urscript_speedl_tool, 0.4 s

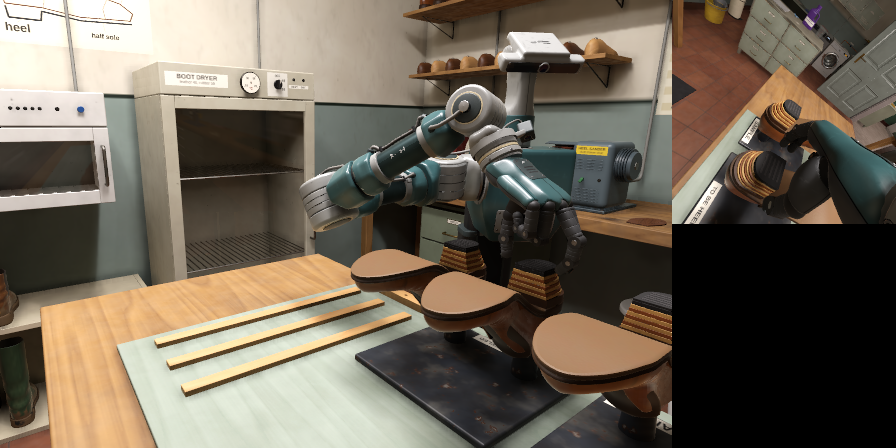R 279 180 574, 1 100 -1, 56 -1 -83, 70, tips 15 4 124, 24 89 125, 7 89 125, -9 39 64, -22 39 59. Base. Camera 1208, 0 23 97, 100 -1 0

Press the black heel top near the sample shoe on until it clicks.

speedl(in_tool([0.009, -0.053, -0.157, 0.00, 0.00, 0.00]), a=5)
rq_move(70)
set_thumb([0.000, 0.000, 0.000])
set_index([0.000, 0.000, 0.000])
set_middle([0.000, 0.000, 0.000])
set_ring([-0.003, 0.002, 0.004])
set_little([0.000, 0.000, 0.000])
set_base([0.000, 0.000, 0.000])
